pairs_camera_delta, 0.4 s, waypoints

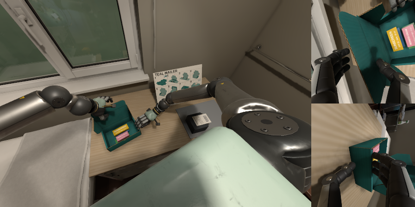R -109 161 788, -72 67 14, -44 -30 -84, 40, tips 0 -28 145, 23 29 147, 0 30 147, -23 29 147. L -290 27 653, 0 8 100, 0 100 -8, 67, tips 0 43 145, 23 -41 147, 0 -42 146, -23 -41 147. Base. Head -30 52. Camera 778, 0 -61 -79

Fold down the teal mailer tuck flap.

R: position x=+1 y=+6 z=+7 rotation rx=+0.1 ry=+0.7 rz=-0.3 grip=-14 thumb thumb_x=+0 thumb_y=+0 thumb_z=+0 index index_x=+0 index_y=-7 index_z=+0 middle middle_x=+0 middle_y=-7 middle_z=-1 ring ring_x=+0 ring_y=-6 ring_z=-1 | L: position x=+0 y=+5 z=+6 rotation rx=+0.6 ry=+0.0 rz=+0.1 grip=+1 thumb thumb_x=+0 thumb_y=+0 thumb_z=+0 index index_x=+0 index_y=+0 index_z=+0 middle middle_x=+0 middle_y=+1 middle_z=+0 ring ring_x=+0 ring_y=+0 ring_z=+0 | base forward=+0 left=+0 turn_left=+0.0
